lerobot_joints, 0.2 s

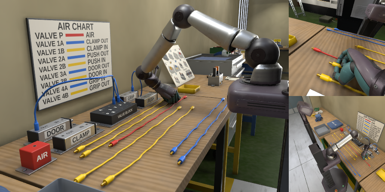R joints 9 65 -3 72 -28 80 -167, 492 -213 -2, 0 -49 -87, -100 0 1, 1, tips 18 35 105, 19 59 107, 7 43 71, -10 40 63, -21 39 57. Torso joints 718. Base. Camera 0 1032 366, 46 -86 -24, -89 -47 -2
{"j1.pos": 8.7, "j2.pos": 65.2, "j3.pos": -2.7, "j4.pos": 72.4, "j5.pos": -27.7, "j6.pos": 80.0, "j7.pos": -166.7, "grip.pos": 1, "thumb_x.pos": 17.5, "thumb_y.pos": 34.6, "thumb_z.pos": 105.3, "index_x.pos": 18.6, "index_y.pos": 58.7, "index_z.pos": 107.4, "middle_x.pos": 6.6, "middle_y.pos": 43.2, "middle_z.pos": 71.3, "ring_x.pos": -9.6, "ring_y.pos": 40.0, "ring_z.pos": 63.4, "little_x.pos": -20.8, "little_y.pos": 39.3, "little_z.pos": 57.0, "t1.pos": 718.5, "forward.pos": 0.0, "left.pos": 0.0, "turn_left.pos": 0.0}

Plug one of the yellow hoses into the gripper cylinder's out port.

{"j1.pos": 8.7, "j2.pos": 65.3, "j3.pos": -2.7, "j4.pos": 72.4, "j5.pos": -27.8, "j6.pos": 79.7, "j7.pos": -166.6, "grip.pos": 0, "thumb_x.pos": 19.7, "thumb_y.pos": 49.6, "thumb_z.pos": 97.0, "index_x.pos": 21.3, "index_y.pos": 42.8, "index_z.pos": 97.9, "middle_x.pos": 6.6, "middle_y.pos": 43.1, "middle_z.pos": 69.1, "ring_x.pos": -9.6, "ring_y.pos": 40.1, "ring_z.pos": 61.1, "little_x.pos": -19.9, "little_y.pos": 39.3, "little_z.pos": 55.4, "t1.pos": 718.4, "forward.pos": 0.0, "left.pos": 0.0, "turn_left.pos": 0.0}
